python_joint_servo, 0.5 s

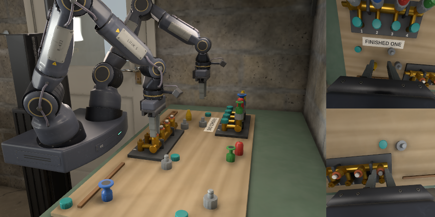R joints -25 33 4 113 -28 47 50, 375 -46 99, 0 0 -100, 1 -100 0, 23. L joints 4 23 -11 95 -18 58 -5, 461 343 144, 0 0 -100, 1 -100 0, 37. Torso joints 512. Base. Camera 715 -909 447, -32 91 -27, 94 33 -3
right.servo_j([-0.444, 0.581, 0.076, 1.977, -0.482, 0.823, 0.876])
right.gripper.move(0.023)
left.servo_j([0.071, 0.407, -0.197, 1.651, -0.308, 1.020, -0.087])
left.gripper.move(0.037)
torso.move(0.512)
base.move(0.000, 0.000, 0.000)

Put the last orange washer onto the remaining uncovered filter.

right.servo_j([-0.444, 0.581, 0.077, 1.975, -0.481, 0.826, 0.875])
right.gripper.move(0.036)
